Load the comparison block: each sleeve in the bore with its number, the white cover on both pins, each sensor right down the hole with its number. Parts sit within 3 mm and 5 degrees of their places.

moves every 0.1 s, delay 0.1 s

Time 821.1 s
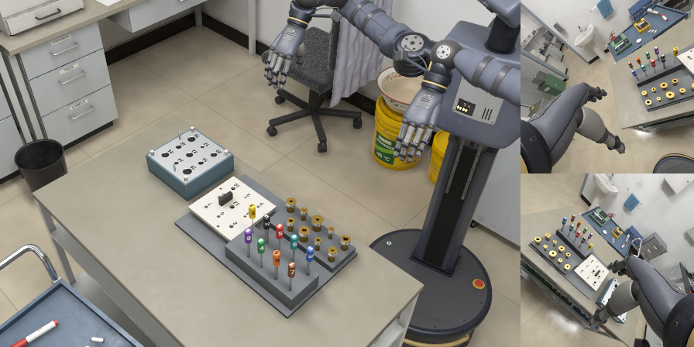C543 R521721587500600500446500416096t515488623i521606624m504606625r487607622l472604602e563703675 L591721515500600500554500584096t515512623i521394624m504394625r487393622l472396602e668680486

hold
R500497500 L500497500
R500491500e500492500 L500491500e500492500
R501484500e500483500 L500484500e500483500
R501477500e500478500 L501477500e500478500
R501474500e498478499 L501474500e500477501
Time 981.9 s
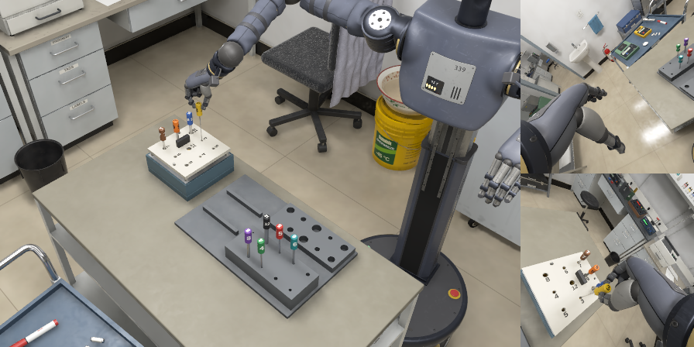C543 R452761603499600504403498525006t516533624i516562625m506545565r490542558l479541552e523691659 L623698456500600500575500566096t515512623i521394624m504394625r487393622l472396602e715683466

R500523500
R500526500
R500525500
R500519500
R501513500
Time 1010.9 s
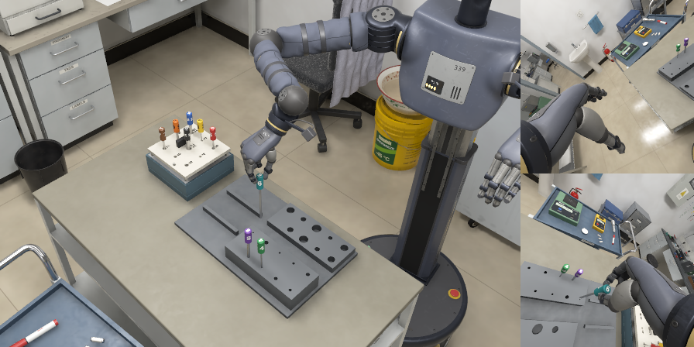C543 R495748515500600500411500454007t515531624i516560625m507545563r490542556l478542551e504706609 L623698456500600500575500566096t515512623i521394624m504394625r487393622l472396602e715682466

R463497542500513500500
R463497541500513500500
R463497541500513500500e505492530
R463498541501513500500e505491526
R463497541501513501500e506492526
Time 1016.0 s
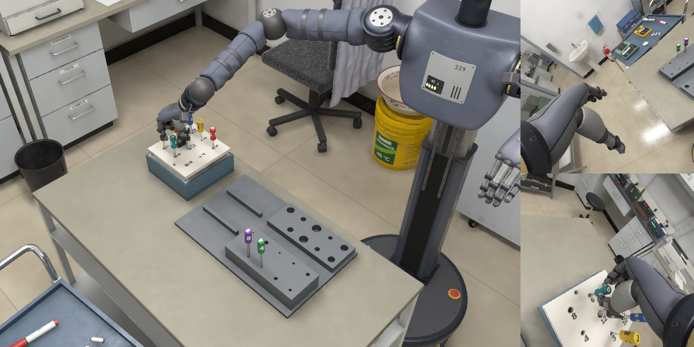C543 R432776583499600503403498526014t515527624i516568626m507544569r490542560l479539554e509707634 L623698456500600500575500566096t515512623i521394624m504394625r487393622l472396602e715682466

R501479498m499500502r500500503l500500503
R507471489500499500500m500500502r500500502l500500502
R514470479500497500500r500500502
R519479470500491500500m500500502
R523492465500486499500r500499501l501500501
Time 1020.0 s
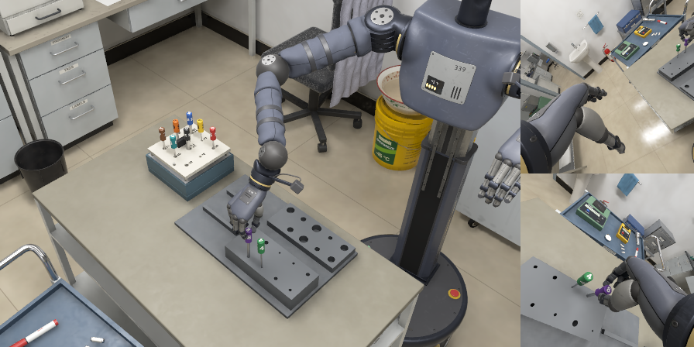C543 R492779491500600500429500429007t515530624i516559625m506544573r490540566l479539559e509719589 L623698456500600500575500566096t515512623i521394624m504394625r487393622l472396602e715682466

R500499501t501509498i501493498m500500497r500500497l501500497
R500496501t501509498m500500497r500500497
R500488500i501492498m500500497r500500497l501501498
R500478500m500500497r500500497l500500498
R500465500t501509498m500500497r500500497l500500498
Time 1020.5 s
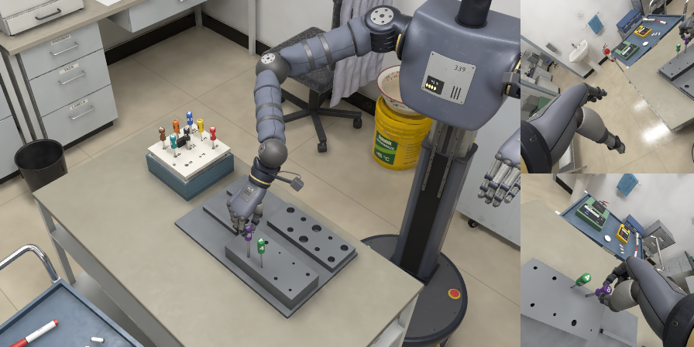C543 R492774491500600500429500430006t515531624i516559626m506544569r490540561l479540555e508717590 L623698456500600500575500566096t515512623i521394624m504394625r487393622l472396602e715682466

R500455501m500500497l500500498e494478502
R499449503500499500500i502491497m500500497r500501497l500501498
R495451508500500500500m500500497l500501498
R489465519500506500500t501510497i501490497m500500497l500501498
R483480530501512500500t501511497r500501499
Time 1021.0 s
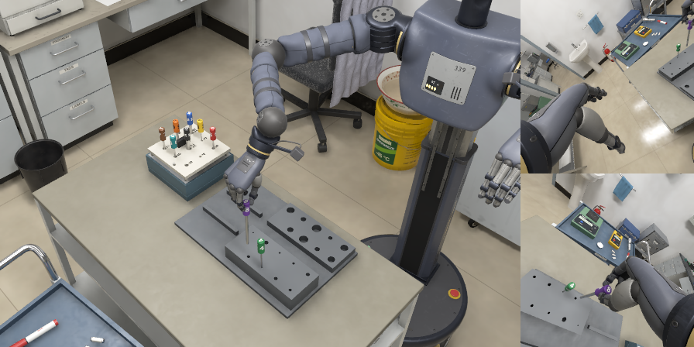C543 R490751495500600500427500432006t515531624i516559626m506545564r490541557l478541552e505707594 L623698456500600500575500566096t515512623i521394624m504394625r487393622l472396602e715683466

R477491538501515500500t501512496i501489496l500501499
R474495543500516500500t501513496i502487495r500501499
R473497546500517499500m500501500r499501499e499494534
R473496546500517499500r499502499e500492532
R473496546500517500500
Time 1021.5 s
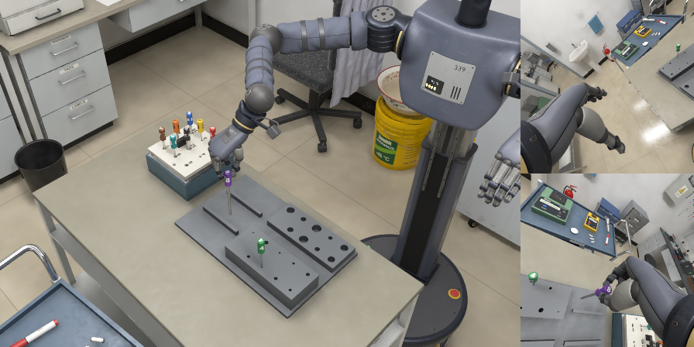C543 R476748518501600500410500457005t515532624i516559625m506545563r490542556l478542551e504704610 L623698456500600500575500566096t515512623i521394624m504394625r487393622l472396602e715682466

R474497546501516500500
R473497546501516500500t502514496i503486495
R473496545500517500500
R473496546500517500500i502486495
R473496546501517500500
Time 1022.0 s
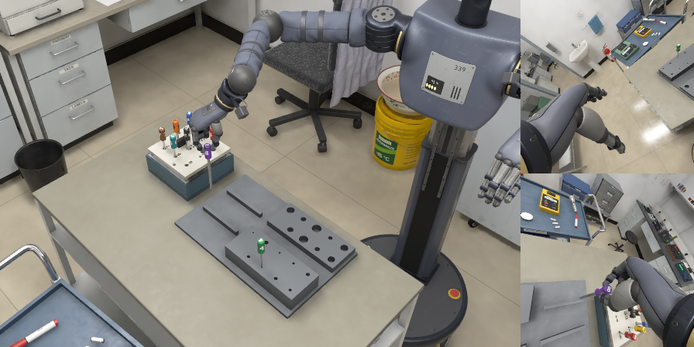C543 R461746543500600499401500487005t515532624i517559625m506545563r490543556l478542551e506702625 L623698456500600500575500566096t515512623i521394624m504394625r487393622l472396602e715682466

R473497546501517500500
R474497544500516500500
R476497540500517500500
R479499536501517501500e503494510
R481506533501513501500
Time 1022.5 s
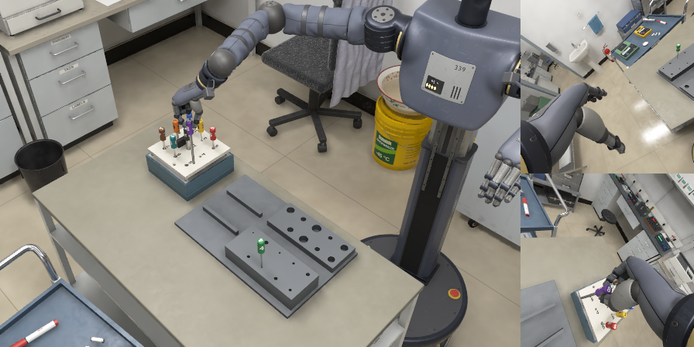C543 R447745565500600500402500518005t515532624i516559625m506545563r490543556l478542551e508700634 L623698456500600500575500566096t515512623i521394624m504394625r487393622l472396602e715682466

R483511529500508500500
R489518519
R495520508
R499515502
R501507499
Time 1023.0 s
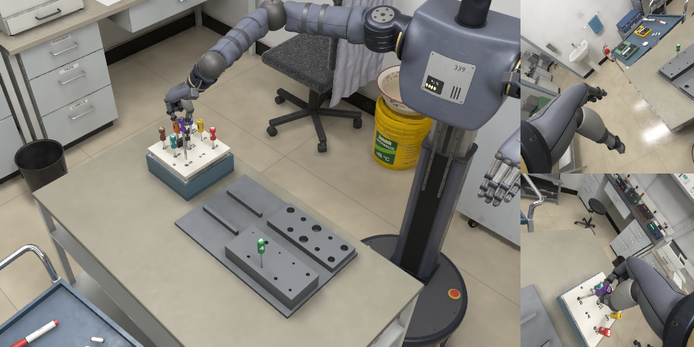C543 R442753574501600500403501525005t515532624i516559625m506545563r490543556l478542551e510701637 L623698456500600500575500566096t515512623i521394624m504394625r487393622l472396602e715683466

R501502499
hold
hold
R500500500500501500500
hold
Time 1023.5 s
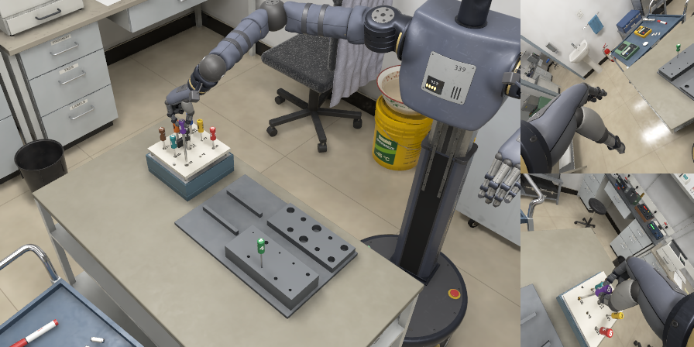C543 R442754574500600500403500526005t515532624i516559625m506545563r490543556l478542551e510701636 L623698456500600500575500566096t515512623i521394624m504394625r487393622l472396602e715683466

hold
R500502497501500500500
R500504496502500500500
R500504497
R500503499
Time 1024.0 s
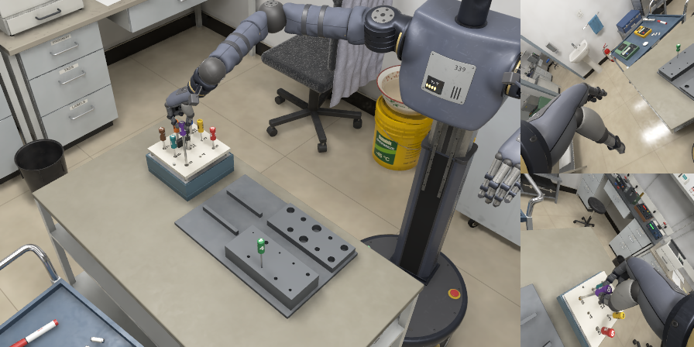C543 R442755573500600502403500526005t515532624i516559625m506545563r490543556l478542551e509701635 L623698456500600500575500566096t515512623i521394624m504394625r487393622l472396602e715683466

R500505500
R500508501
R500510501
R500511500
R500514499
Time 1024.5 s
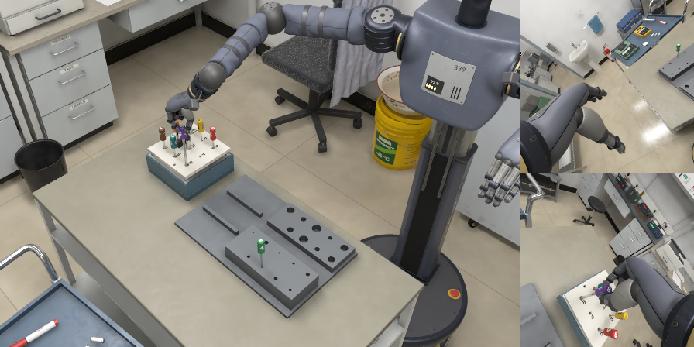C543 R442760573500600502403500526005t515532624i516559625m506545563r490543556l478542551e509703634 L623698456500600500575500566096t515512623i521394624m504394625r487393622l472396602e715683466

R501517499
R501522500
R500526501
R500525501
R500520500
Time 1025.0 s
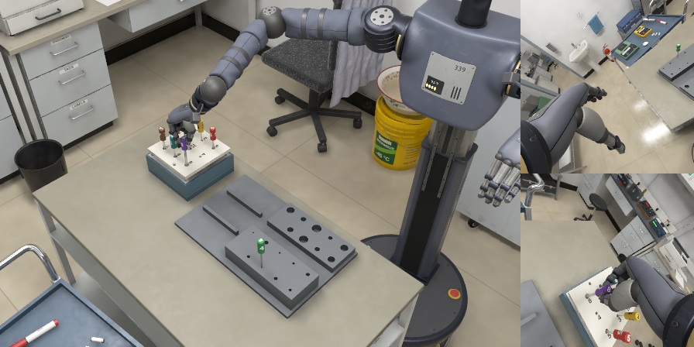C543 R442772573501600502403500526005t515532624i516559625m506545563r490543556l478542551e509706633 L623698456500600500575500566096t515512623i521394624m504394625r487393622l472396602e715683466

R500512500
R501507500t502511497i502490497
R501503500t501504499i501496499
Rt500499500i500501500
R500500500t499498500i499502500
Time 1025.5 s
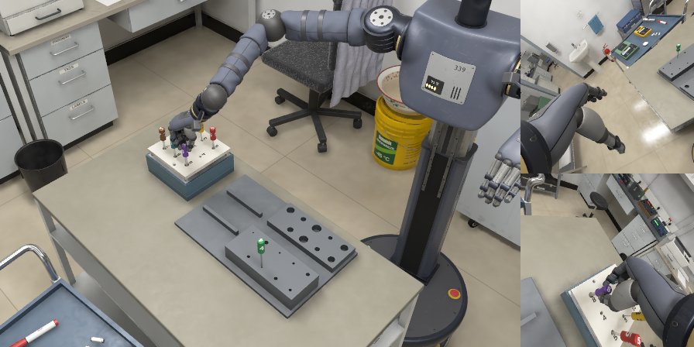C543 R442776573500600502403500526007t515531624i516560626m506545563r490543556l478542551e509707632 L623698456500600500575500566096t515512623i521394624m504394625r487393622l472396602e715683466

Rt500497500i499503500
Rt500496500i499504500
R500500500i500506500m500498503r500498504l501498502
Rm500499504r500499503l501497503
Rt500499500m500500505r500498507l500499504
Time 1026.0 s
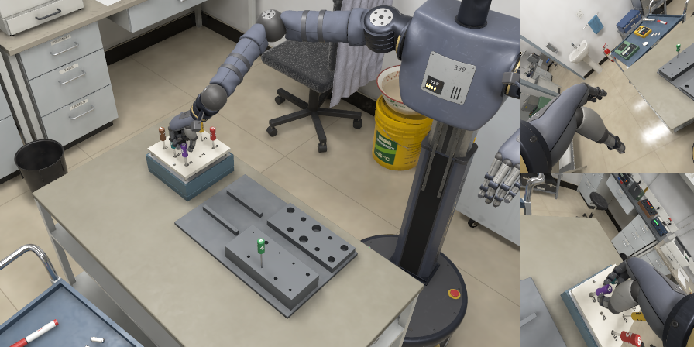C543 R442776573500600502403500526014t515527624i515567626m507544566r490542559l479540553e509707632 L623698456500600500575500566096t515512623i521394624m504394625r487393622l472396602e715683466

R500497500m500500504r500500504l500499503
R500488500m500498505r500500504
R502478498m500498504r500500502l501500502
R508470489500499500500m500499503r500500502l501500502
R514470479500497499500m500500502r500500502
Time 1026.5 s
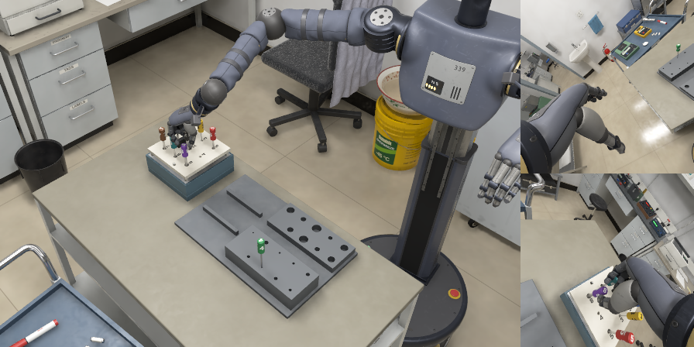C543 R443768571500600502403500526014t515526624i515568626m507542572r490541564l479539557e509705633 L623698456500600500575500566096t515512623i521394624m504394625r487393622l472396602e715683466

R518480470500491499500m500501502l500500502e497495493
R522493465500485500500r500499501e497498492
R526500460500483500500l500500502e497501490
R529502456500484500500r500499501
R530501453499484500500
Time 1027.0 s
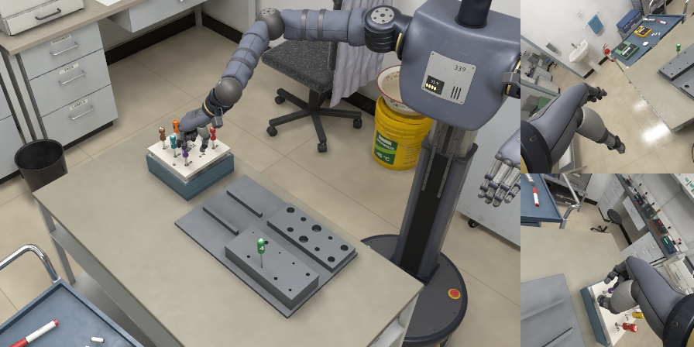C543 R456763551500600502400500501014t515526624i515568626m507543574r490540566l478539560e507705627 L623698456500600500575500566096t515512623i521394624m504394625r487393622l472396602e715682466

R530501453499484500500
R530502453500485499500
R530502453500485499500
R530502453499484500500e497505472
R530502454499484500500e498504472
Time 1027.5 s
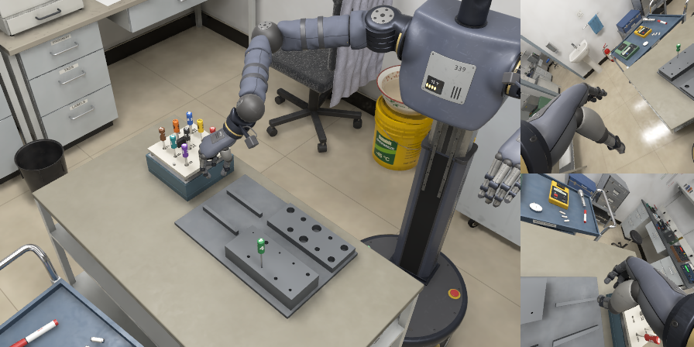C543 R473764526500600501404501472014t515526624i515568626m507543574r490540566l478539560e505709613 L623698456500600500575500566096t515512623i521394624m504394625r487393622l472396602e715682466

R530501454500485500500e499504469
R530501453500485500500e500504467
R530502453499485500500
R529501454499484500500
R528502457499484500500
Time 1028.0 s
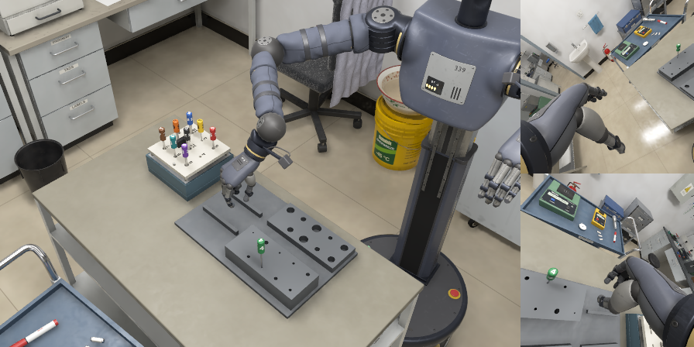C543 R489765501500600501416500446014t515526624i515568626m507543574r490540566l478539560e506711595 L623698456500600500575500566096t515512623i521394624m504394625r487393622l472396602e715683466

R526503460499484500500
R523506465499487500500
R519509470499490500500e507503475
R513515479
R507517489
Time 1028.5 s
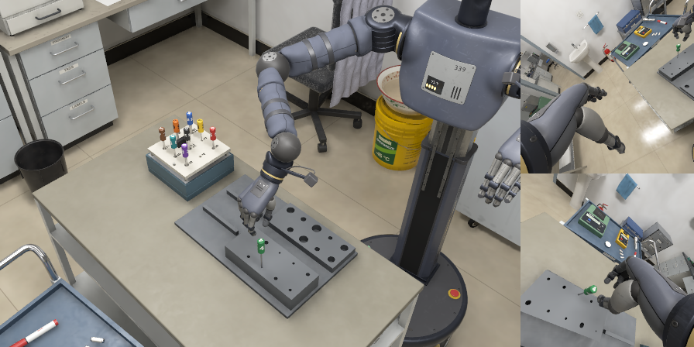C543 R501769483500600500429500429014t515526624i515568626m507543574r490540566l478539560e509714581 L623698456500600500575500566096t515512623i521394624m504394625r487393622l472396602e715682466

R503514497500500500500
R500506500
R500503500
hold
hold
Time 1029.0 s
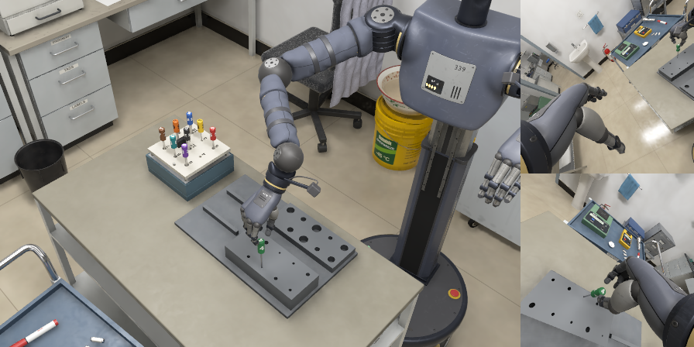C543 R501773482500600500429500429014t515526624i515568626m507543574r490540566l478539560e510716580 L623698456500600500575500566096t515512623i521394624m504394625r487393622l472396602e715682466

R500500500
R499505502
R498510503
R498513502
R499512501t500504500i500495500
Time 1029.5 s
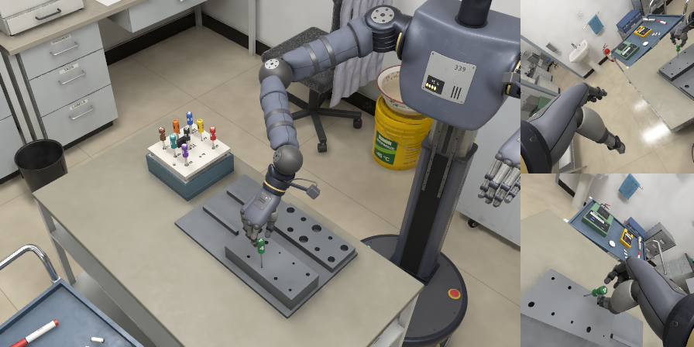C543 R501777483500600500429500429014t515526624i515568626m507543574r490540566l478539560e511718581 L623698456500600500575500566096t515512623i521394624m504394625r487393622l472396602e715682466

R501509500t500505500i500494500
R501505500i500494500
Rt500504500i500494500
Rt500504500i501494500
Rt500502499i500496498
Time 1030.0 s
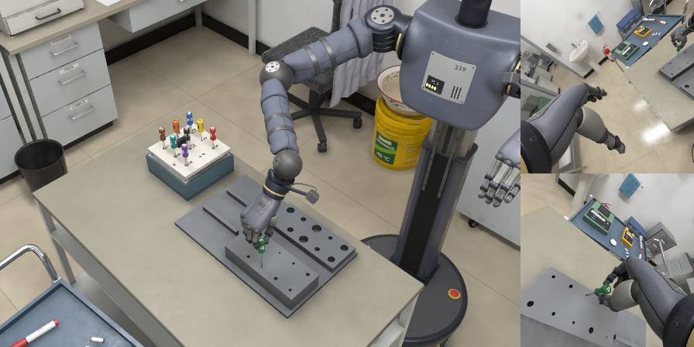C543 R501779483500600500429500429007t515531625i515561626m507543574r490540566l478539560e511719580 L623698456500600500575500566096t515512623i521394624m504394625r487393622l472396602e715682466

Rt500507498i501492497m500500498r500500498l501501498
Rt501512496i502488495m500500497r500500497
Rt501513496m500500497r500500497l501500497
R500499500t501514496i502487496m500500497r500500497l501500497
R500496500m500500497r500500497
R500488500m500500497r500500497l500500498
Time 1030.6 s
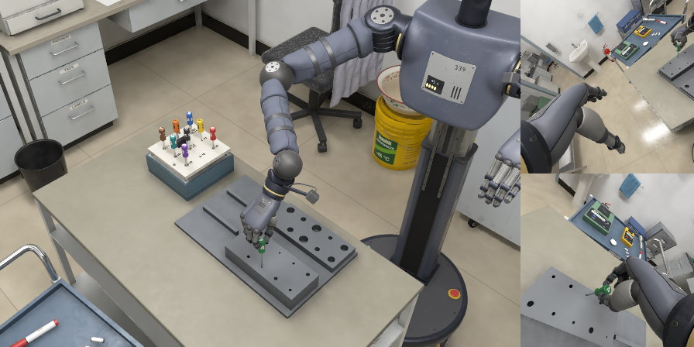C543 R501779483500600500429500429005t515531624i516559625m507544570r490540562l479539556e511719580 L623698456500600500575500566096t515512623i521394624m504394625r487393622l472396602e715682466

R500478500t501514496m500500497r500500497l500500498
R500464500i502487495m500500497l500500498e494481503
R499454501m500500497r500501497l500501498
R498449504m500500497l500501498
R496452510
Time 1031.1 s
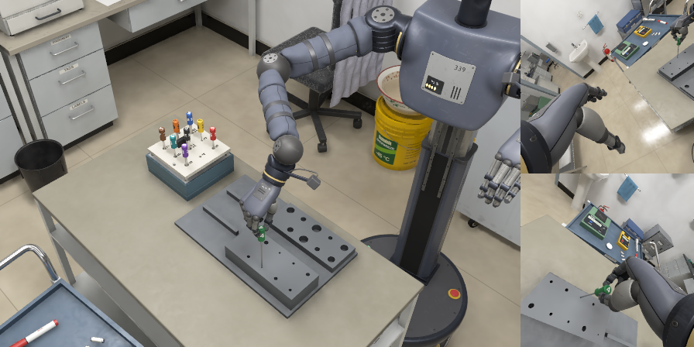C543 R501762483500600500429500429005t515532624i516559625m507544565r490540558l478540553e508710582 L623698456500600500575500566096t515512623i521394624m504394625r487393622l472396602e715682466

R490465523500506499500m500501498r500501499l500501498
R484481535500512499500
R479491544501514500500e493493532
R477495548501515500500r500501499e494493537
R477497549500515500500e496495539
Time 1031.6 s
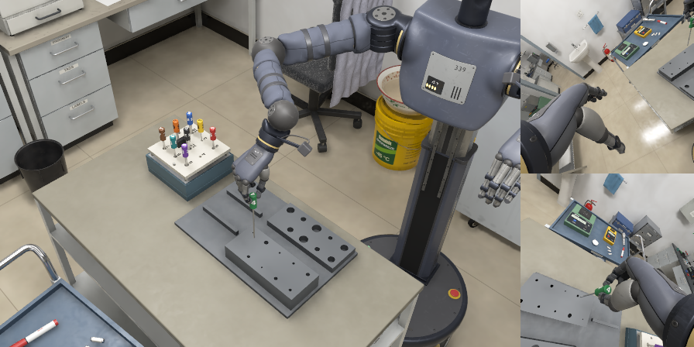C543 R493748499500600500418500442006t515532624i516559625m507545563r490541557l478541551e504705597 L623698456500600500575500566096t515512623i521394624m504394625r487393622l472396602e715682466

R477498549500514500500e498495540
R477497549501514500500
R477497549501515500500
R478497548500515500500
R477497549500514500500
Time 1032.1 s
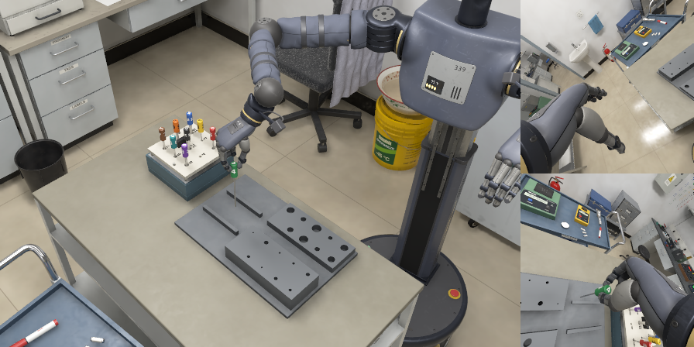C543 R480747526500600500406500467006t515532624i516559625m507545563r490542556l478541551e505703618 L623698456500600500575500566096t515512623i521394624m504394625r487393622l472396602e715682466

R477497549501514499500
R478497549501514499500
R478497548500515500500
R477497548500515500500
R477497549501514500500t502515496r499501499
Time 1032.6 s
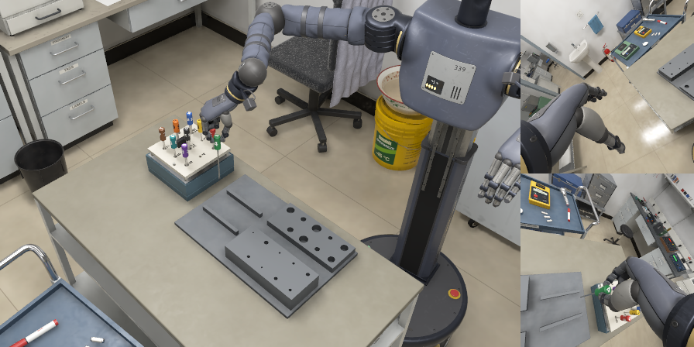C543 R467745552500600499400500493006t515532624i516559625m507545563r490542556l478541551e509700635 L623698456500600500575500566096t515512623i521394624m504394625r487393622l472396602e715682466

R477497549501514500500
R479497545500516500500
R481499541500516500500
R483506537501512500500
R485512533501508500500
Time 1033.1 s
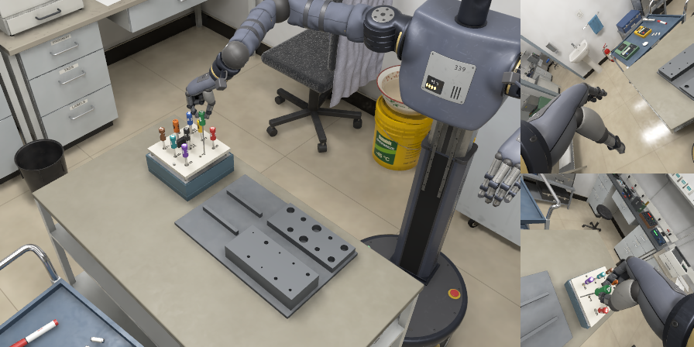C543 R456745576501600500402501521005t515532624i516560625m507545563r490543556l478541551e514697646 L623698456500600500575500566096t515512623i521394624m504394625r487393622l472396602e715682466

R490518521
R496520508
R499515501
R500508499
hold
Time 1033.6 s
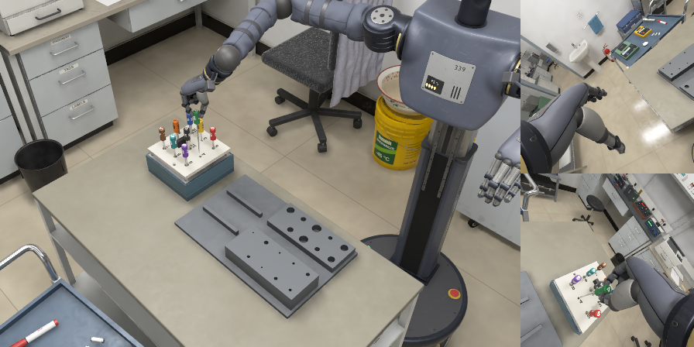C543 R452753584501600500403501526005t515532624i516560625m507545563r490543556l478541551e515697648 L623698456500600500575500566096t515512623i521394624m504394625r487393622l472396602e715682466

R501500500
hold
hold
hold
R500504498501500499500
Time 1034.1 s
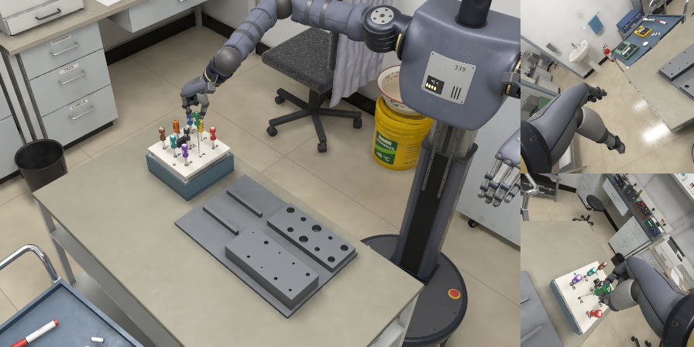C543 R452754584501600500403500526005t515532624i516560625m507545563r490543556l478541551e515697648 L623698456500600500575500566096t515512623i521394624m504394625r487393622l472396602e715682466

R499508497502500499500
R499510498502500499500
R500510499
R501511500
R501511500
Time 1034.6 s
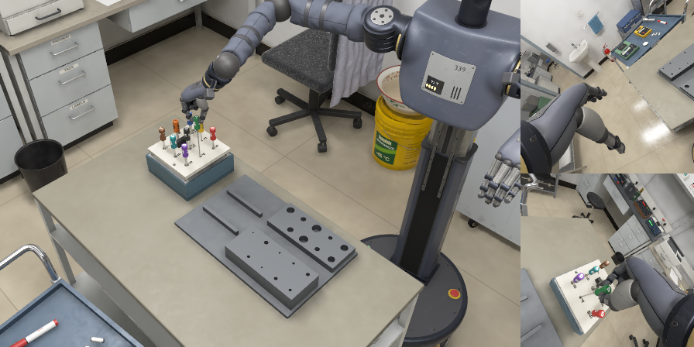C543 R452758583502600503403501526005t515532624i516560625m507545563r490543556l478541551e514699646 L623698456500600500575500566096t515512623i521394624m504394625r487393622l472396602e715682466

R500514500
R500517500
R500523500
R500526500
R500525500
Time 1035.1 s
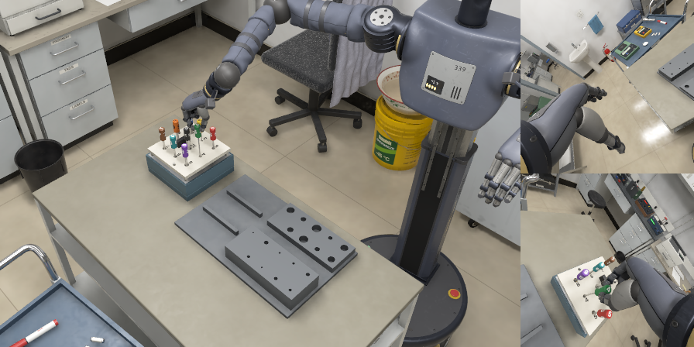C543 R452768583502600503403501526005t515532624i516560625m507545563r490543556l478541551e513701645 L623698456500600500575500566096t515512623i521394624m504394625r487393622l472396602e715682466

R500520500
R500512500e497499496
R501507500t502511497i502490497
Rt501504499i501497499
R501502501t500499500i500501500
